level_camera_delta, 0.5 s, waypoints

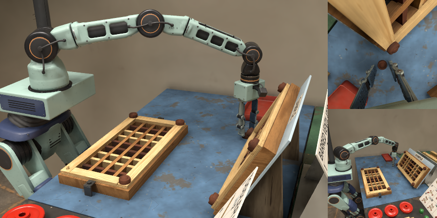R 283 620 1289, 0 100 0, -81 0 -58, 44. Base. Camera 658, -1 38 92, 100 3 0

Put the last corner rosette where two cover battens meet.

R500512500500500500500 B500500500
